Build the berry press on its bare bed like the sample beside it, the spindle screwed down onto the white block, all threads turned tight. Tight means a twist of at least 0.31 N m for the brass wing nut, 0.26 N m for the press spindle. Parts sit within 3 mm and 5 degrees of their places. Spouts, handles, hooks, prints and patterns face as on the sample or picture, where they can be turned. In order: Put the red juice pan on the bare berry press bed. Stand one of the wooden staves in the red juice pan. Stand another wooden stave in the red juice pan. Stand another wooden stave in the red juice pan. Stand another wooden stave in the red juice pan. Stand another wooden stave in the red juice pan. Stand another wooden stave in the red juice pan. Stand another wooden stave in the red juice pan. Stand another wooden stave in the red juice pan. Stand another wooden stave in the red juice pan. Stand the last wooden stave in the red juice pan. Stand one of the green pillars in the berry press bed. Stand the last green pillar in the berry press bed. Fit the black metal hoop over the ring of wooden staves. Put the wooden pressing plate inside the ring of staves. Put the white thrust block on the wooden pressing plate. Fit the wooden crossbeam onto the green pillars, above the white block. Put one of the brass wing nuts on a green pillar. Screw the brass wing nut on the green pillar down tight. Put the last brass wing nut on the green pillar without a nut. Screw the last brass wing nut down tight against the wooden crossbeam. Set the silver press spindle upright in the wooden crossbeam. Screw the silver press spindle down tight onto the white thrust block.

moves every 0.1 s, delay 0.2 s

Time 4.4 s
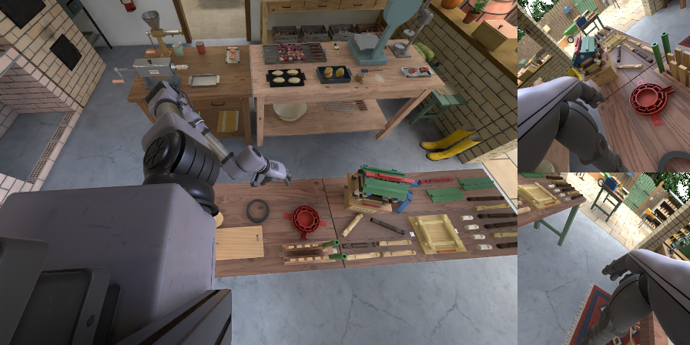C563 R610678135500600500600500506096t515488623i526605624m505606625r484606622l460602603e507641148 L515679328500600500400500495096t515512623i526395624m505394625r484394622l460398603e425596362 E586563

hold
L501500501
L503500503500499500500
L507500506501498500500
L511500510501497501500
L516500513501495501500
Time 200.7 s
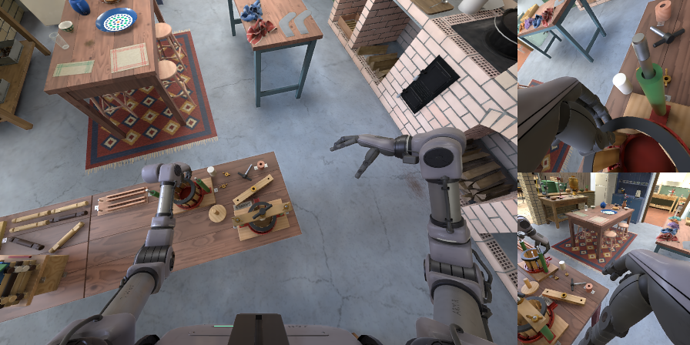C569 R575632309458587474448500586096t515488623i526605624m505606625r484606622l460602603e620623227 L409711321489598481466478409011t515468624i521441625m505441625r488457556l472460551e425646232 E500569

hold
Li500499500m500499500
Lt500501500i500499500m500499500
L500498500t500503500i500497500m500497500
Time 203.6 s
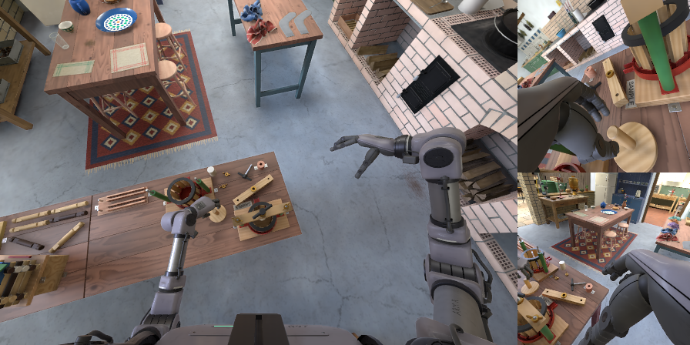C569 R575632309458587474448500586096t515488623i526605624m505606625r484606622l460602603e620623227 L445718282504600503429505429039t515480625i523426625m505426625r489460566l473462559e434651188 E500569

L501509500t500495500i500505500m500505500
L500509500t500495500i500505500m500505500
L500508500t500495500i500505500m500505500
L500506501t500495500i499505500m500505500
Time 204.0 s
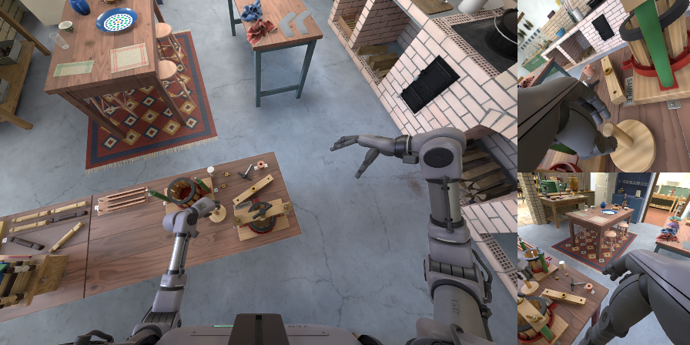C569 R575632309458587474448500586096t515488623i526605624m505606625r484606622l460602603e620623227 L445722282504600503429505429025t515473625i522433625m505433625r489460566l473462559e434652189 E500569

L500504500t500495500i499505500m500505500
Lt500499500i500501500m500505500
Lm500505500
Lt501493498i500505499m500503499
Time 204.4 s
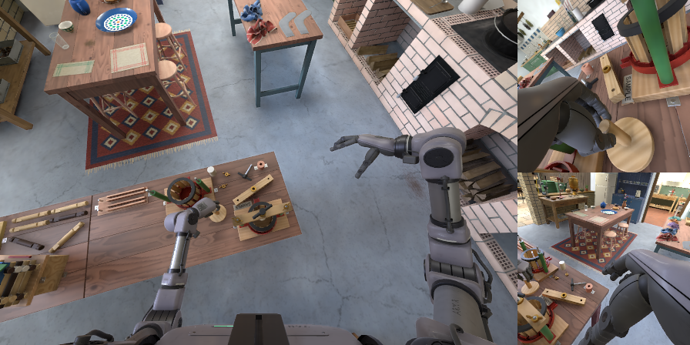C569 R575632309458587474448500586096t515488623i526605624m505606625r484606622l460602603e620623227 L445724282504600504429505429017t515470625i522436626m505439626r489460566l473462559e435652190 E500569

Lt502481494i499510497m500506496r500500498l500500498
L500499500t502476492i499512496m500508495r500500497
L500491500t502478492l500500497
L500480500t503479493r500500497
L500468500r500500497l500500498
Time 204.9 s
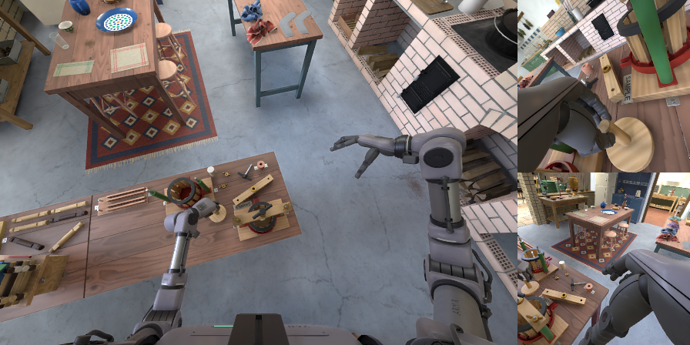C569 R575632309458587474448500586096t515488623i526605624m505606625r484606622l460602603e620623227 L445724282504600503429505429014t514468624i522438626m505440625r489460564l473462557e434652189 E500569

L500456500t503478492i499513496m500509496l500500498
L498447501t504475490i499514495m500510495r500500497l500500498
L496444503t504473489i499515495m500512495l500499498
L490450506t504472488i499516494m500512494r500499497l500499498
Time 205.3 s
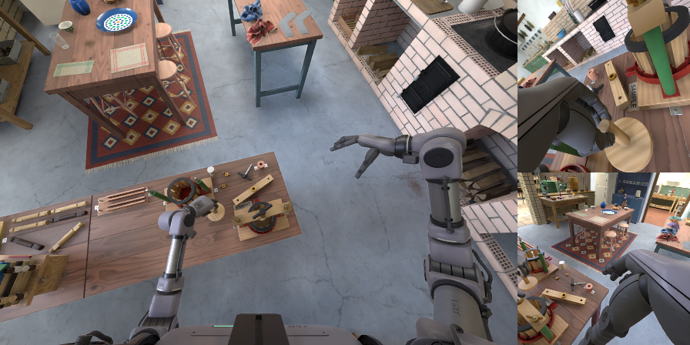C569 R575632309458587474448500586096t515488623i526605624m505606625r484606622l460602603e620622227 L445708282504600504429505429014t514468624i522437626m505440625r489460561l473462555e431650185 E500569

L482457511t504472489l500499498
L470467517r500499498l500499498
L462476523499499500500
L454485527
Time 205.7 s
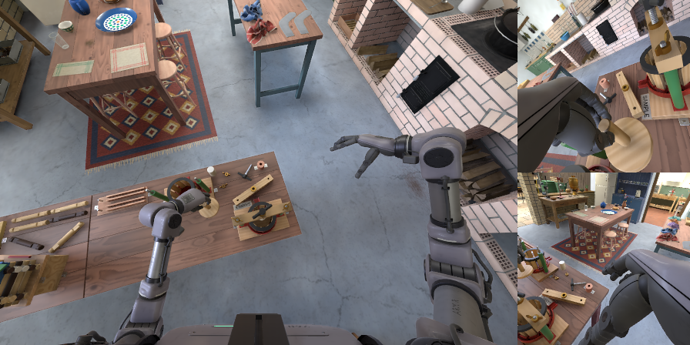C569 R575632309458587474448500586096t515488623i526605624m505606625r484606622l460602603e620622227 L439687285504600504429505429014t514467624i522437626m505440625r488459557l473461552e414646189 E500569

L451493529r500498499l500499499
L449496529
L453497528
L463502522
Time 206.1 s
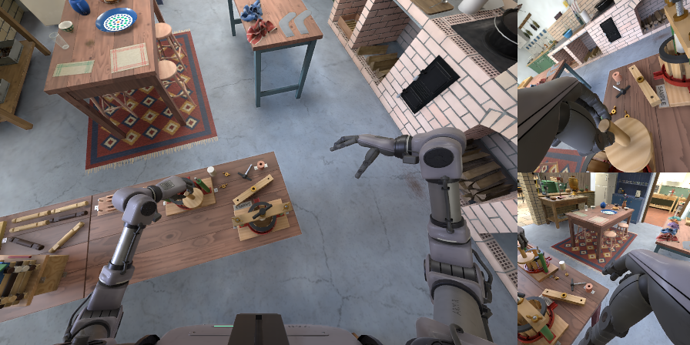C569 R575632309458587474448500586096t515488623i526605624m505606625r484606622l460602603e620622227 L419682297503600503430504429014t514467624i522437626m505440625r488458556l472460551e393635201 E500569

L474508516
L486513509
L495514503501500500500
L500510500
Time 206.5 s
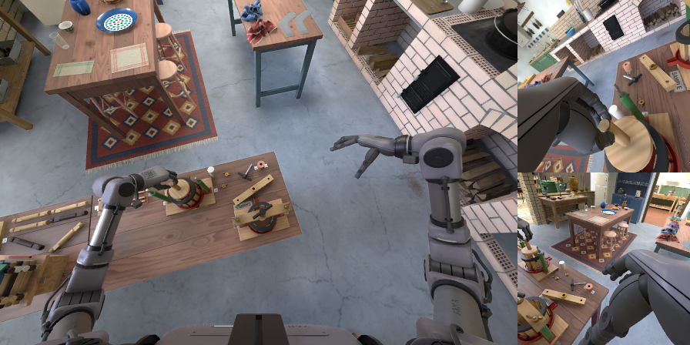C569 R575632309458587474448500586096t515488623i526605624m505606625r484606622l460602603e620623227 L404683306504600503430505429014t514467624i522437626m505440625r488457556l472460550e390633209 E500569

hold
L500499500
hold
hold
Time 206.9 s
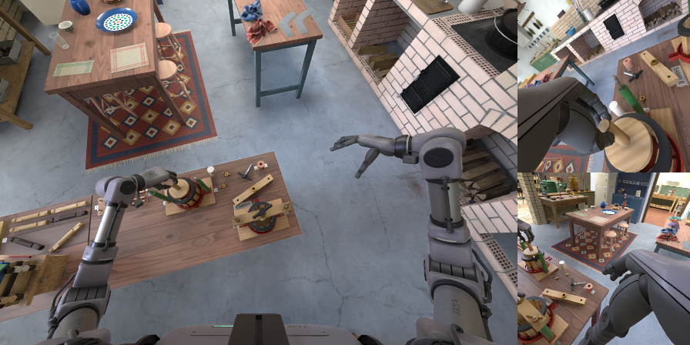C569 R575632309458587474448500586096t515488623i526605624m505606625r484606622l460602603e620623227 L404687306504600504430505429014t514467624i522437626m505440625r488457556l472460550e391634209 E500569

L499501500498503499500
L498502500497506497500
L498503501
L499505500
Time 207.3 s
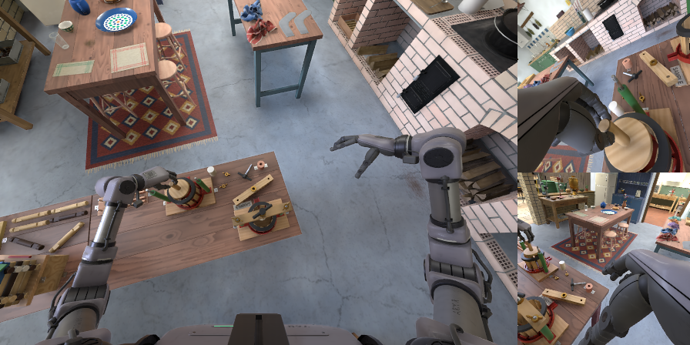C569 R575632309458587474448500586096t515488623i526605624m505606625r484606622l460602603e620623227 L403687306505600502428505431014t514467624i522437626m505440625r488457556l472460550e391633211 E500569

L500507499
L500508500500501500500
L500512500
L500517500
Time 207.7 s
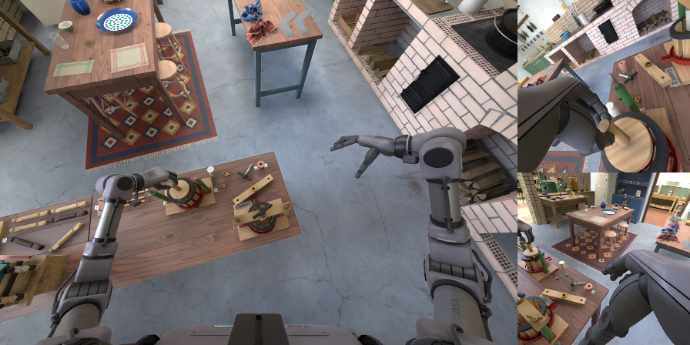C569 R575632309458587474448500586096t515488623i526605624m505606625r484606622l460602603e620623227 L403689306507600501426505433014t514467624i522437626m505440625r488457556l472460550e392634212 E500569

L500526500
L500533500
L500534500
L500531500t505472489i499517494m500512495
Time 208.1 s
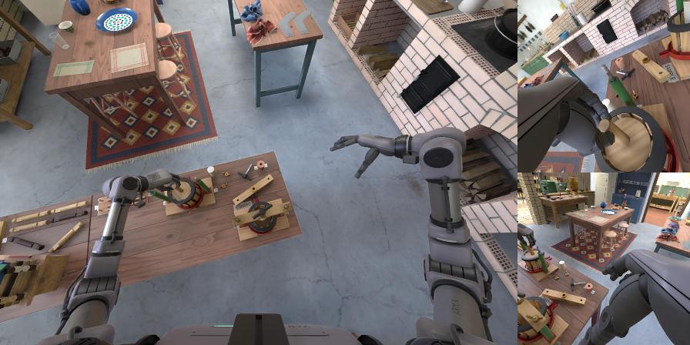C569 R575632309458587474448500586096t515488623i526605624m505606625r484606622l460602603e620623227 L403699306507600500426505433014t514467624i522437626m505440625r488457556l472460550e398638215 E500569

L500524500
L500515500
L500507500
hold
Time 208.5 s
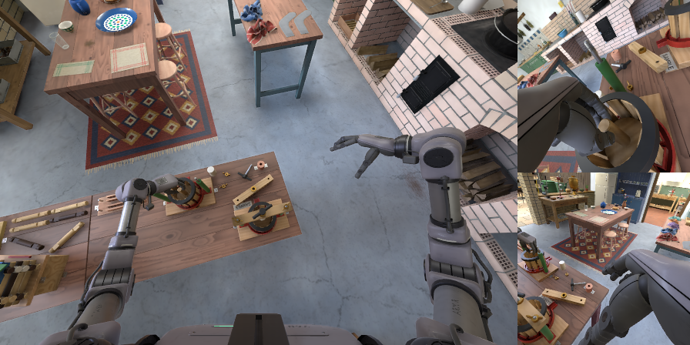C569 R575632309458587474448500586096t515488623i526605624m505606625r484606622l460602603e620623227 L403711306507600500426505433014t515467624i522437626m505440625r488457556l472460550e403641218 E500569

L500500500
hold
Lt504479492i499513495m500509496
Lt501493498i500504499m500503499
L499499500t500501500i500499500m500499500
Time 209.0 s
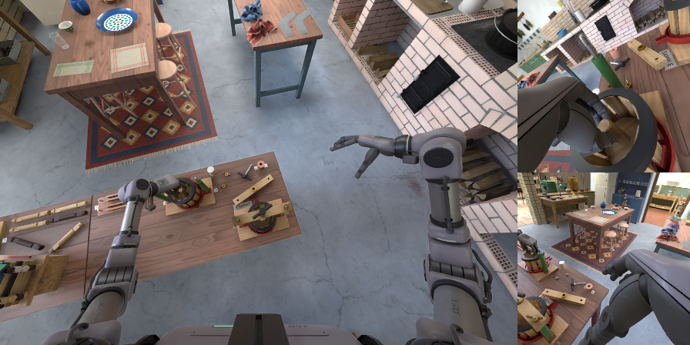C569 R575632309458587474448500586096t515488623i526605624m505606625r484606622l460602603e620623227 L403712306507600500426505433014t515467624i522437626m505440625r488457556l472460550e403641218 E500569

hold
Li500499500m500499500
Lt500500499i500499500m500499500
L500498500t500502500i500497500m500497500
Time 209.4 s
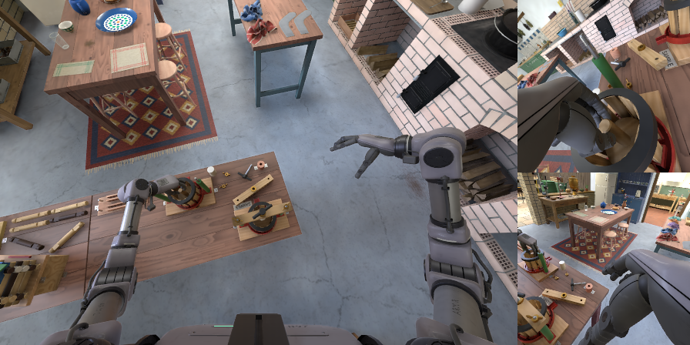C569 R575632309458587474448500586096t515488623i526605624m505606625r484606622l460602603e620623227 L403712306507600500426505433018t515470625i522436626m505439625r488457556l472460550e403641218 E500569

L500492500t500507500i501494500m500493500r500501503l500501503
L500484500t500509500i501492500m500490500r500502506l500501504
L500473500i501495500r500503507l500501504
L500464500r500502506l500501505
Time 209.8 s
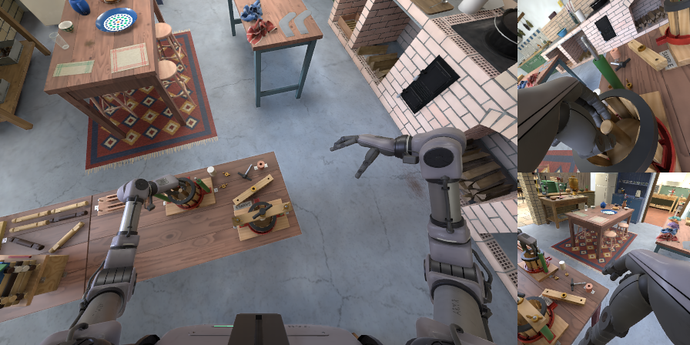C569 R575632309458587474448500586096t515488623i526605624m505606625r484606622l460602603e620622227 L403710306507600500426505433027t515474624i522431626m505434625r488458557l472460552e401640217 E500569

L500455500t500501500r500501504l500501504
L500451500r500500503l500501504
L500456500
L500464500
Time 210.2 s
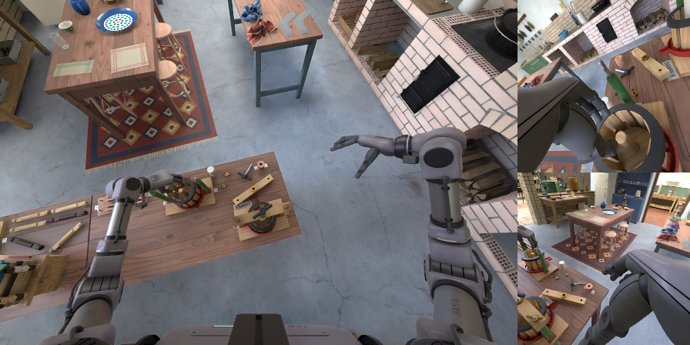C569 R575632309458587474448500586096t515488623i526605624m505606625r484606622l460602603e620622227 L403692306506600501426505433037t515479624i523427626m505428625r489460565l473462558e392634212 E500569

L500474500
L500484500
L501492500
hold
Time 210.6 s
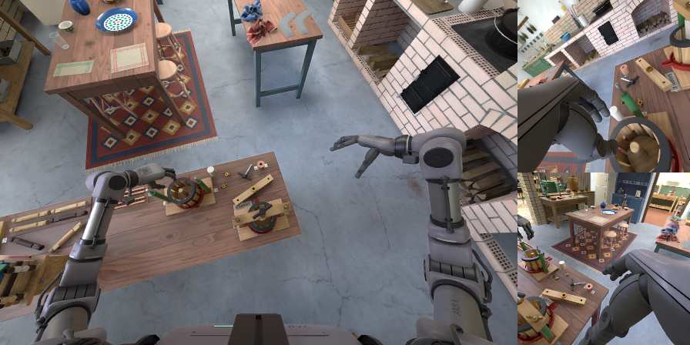C569 R575632309458587474448500586096t515488623i526605624m505606625r484606622l460602603e620623227 L403678306506600501426505433037t515479624i523427626m505427625r489460566l473462559e386628211 E500569

hold
hold
B502500503
B510499511
B521498523
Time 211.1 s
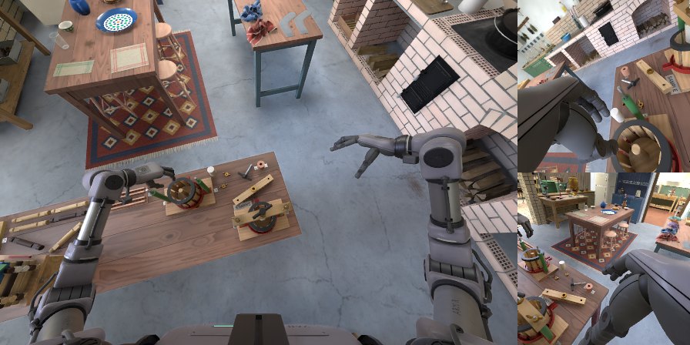C569 R575632309458587474448500586096t515488623i526605624m505606625r484606622l460602603e620623228 L403677306507600501426505433037t515479624i523427626m505427625r489460566l473462559e385628211 E500569

B531496536
B541495547
B550495557
B557495564
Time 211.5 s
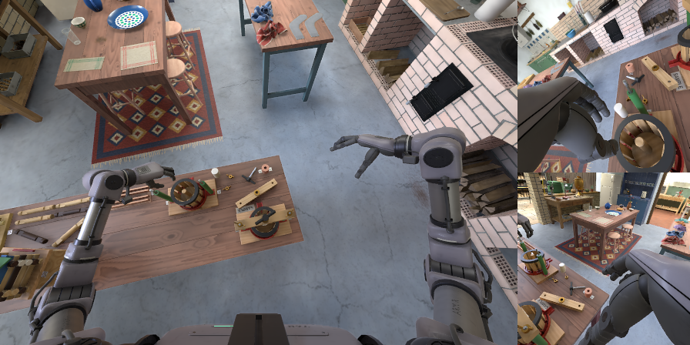C569 R568629319459587473446500584096t515488623i526605624m505606625r484606622l460602603e616620243 L397674310507600501428505431037t515479624i523427626m505427625r489460566l473462559e382625215 E500569

B562495570
B564495574
B567495577
B566495575
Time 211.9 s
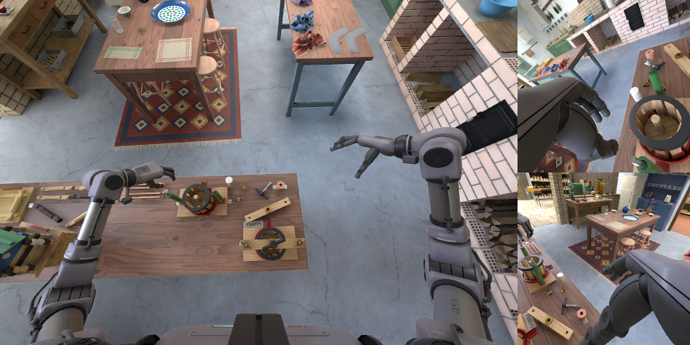C569 R567631322460587472443501582096t515488623i526605624m505606625r484606622l460602603e616622250 L396676308507600501430505429037t515479624i523427626m505427625r489460566l473462559e384627212 E500569

B564495573
B560495569
B555495563
B547495554
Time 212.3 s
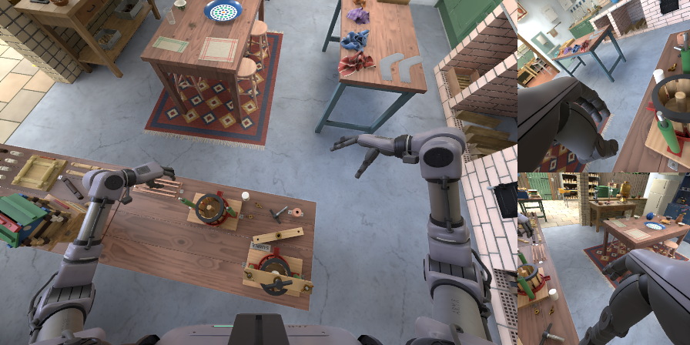C569 R568631321460587472444501583096t515488623i526605624m505606625r484606622l460602603e617622248 L397676308507600501430506429037t515479624i523427626m505427625r489460566l473462559e384627212 E500569

B537496543
B528497533
B517498520
B507499508
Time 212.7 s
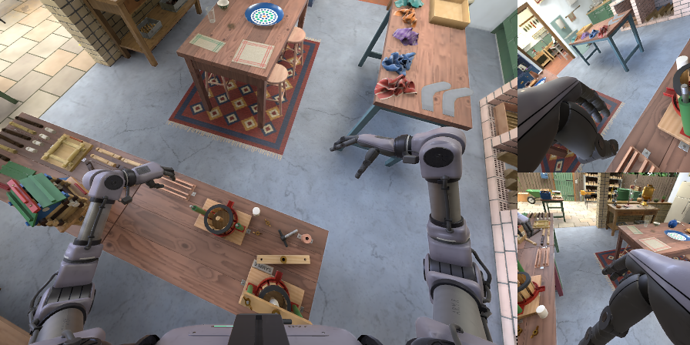C568 R569632317459587473446501584096t515488623i526605624m505606625r484606622l460602603e617622239 L398677308507600501428505431037t515479624i523427626m505427625r489460566l473462559e383628212 E500569

B505496507
B509489516
B517480530
L501500501 B525472542
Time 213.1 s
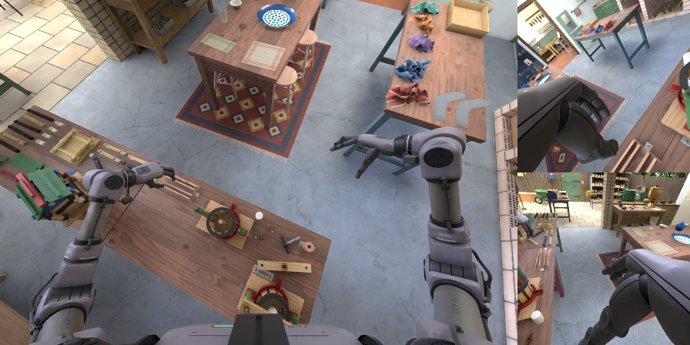C569 R572632310458587474448501586096t515488623i526605624m505606625r484606622l460602603e618622231 L400677306507600500426505433037t515479624i523427626m505427625r489460566l473462559e383627211 E500569

B533466553
B538461560
B542458567
B544455572
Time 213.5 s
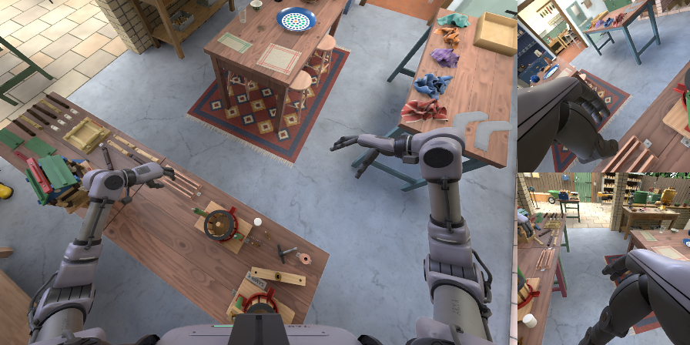C569 R580630316459587473447501585096t515488623i526605624m505606625r484606622l460602603e628621240 L408676309507600501427505432037t515479624i523427626m505427625r489460566l473462559e394626213 E500569

B547453576
B546453575
B546453575
B543457569
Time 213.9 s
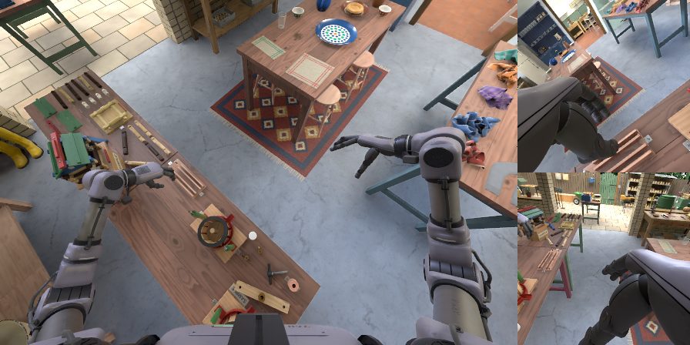C569 R571631320460587472444501583096t515488623i526605624m505606625r484606622l460602603e622622247 L400677306507600501430505429037t515479624i523427626m505427625r489460566l473462559e389627210 E500569

B540460564
B535464556
B529470547
B522476537
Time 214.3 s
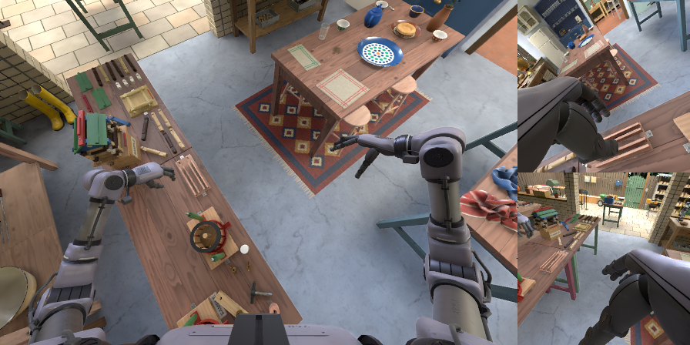C569 R570636318459587473445501584096t515488623i526605624m505606625r484606622l460602603e619627242 L399682309507600501428506431037t515479624i523427626m505427625r489460566l473462559e386633212 E500569

B514484526
B507492513
B502495506
B500490511
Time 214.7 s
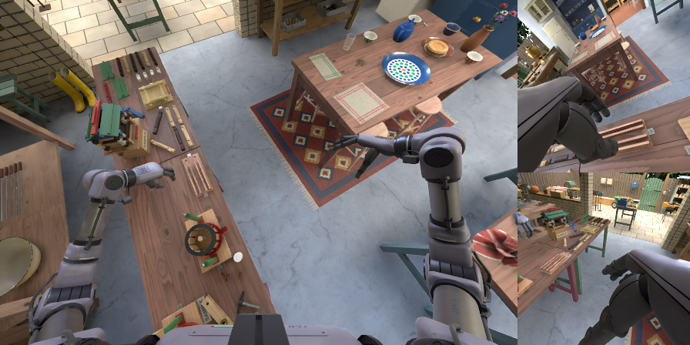C569 R575631312459587473447501585096t515488623i526605624m505606625r484606622l460602603e622622231 L403676305507600501427505432037t515479624i523427626m505427625r489460566l473462559e387627209 E500569

B500479523
B501468536
B503457547
B504449557
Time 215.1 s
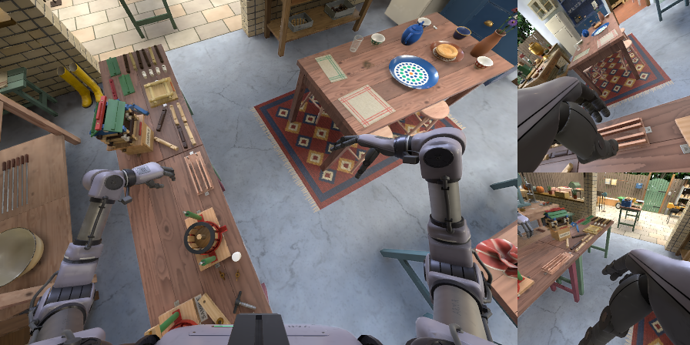C569 R571633309459587474447500585096t515488623i526605624m505606625r484606622l460602603e619623230 L399678302507600501427505432037t515479624i523427626m505427625r489460566l473462559e385628205 E500569

B505443564
B510440569
B515438572
B515436574
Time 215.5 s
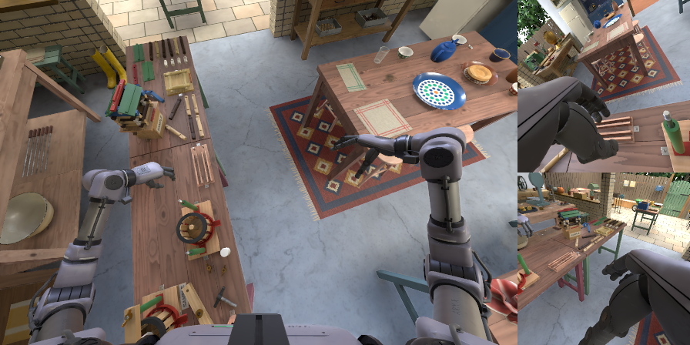C569 R573631316460587471443501582096t515488623i526605624m505606625r484606622l460602603e626621242 L402676301507600501430505428037t515479624i523427626m505427625r489460566l473462559e394626203 E500569

B512433576
B508435574
B505441567
B504446560
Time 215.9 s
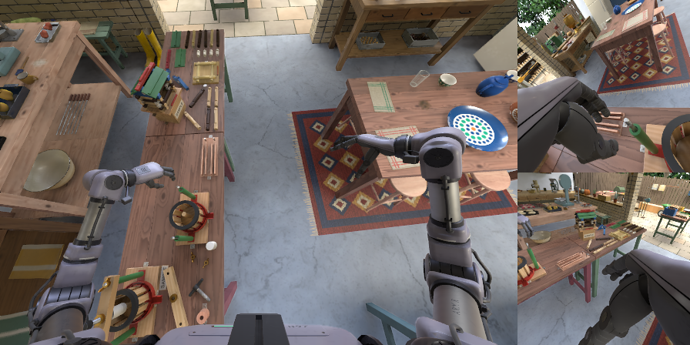C569 R576629318460587472444501583096t515488623i526605624m505606625r484606622l460602603e627620242 L404674305507600501429506429037t515479624i523427626m505427625r489460566l473462559e394625206 E500569

B503451555
B502461544
B502471533
B501481521
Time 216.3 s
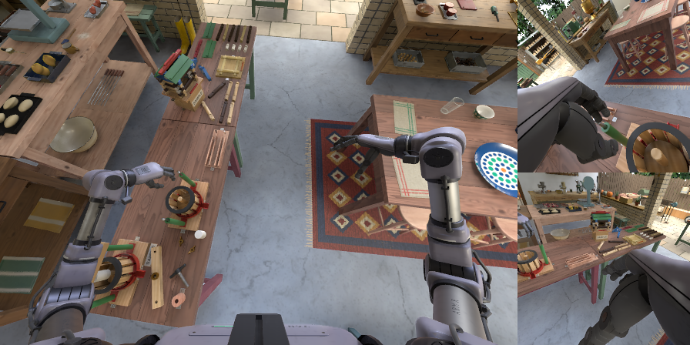C568 R573631314459587473446501584096t515488623i526605624m505606625r484606622l460602603e622621236 L401676305507600501428506431037t515479624i523427626m505427625r489460566l473462559e387627208 E500569

B500491510
hold
hold
hold
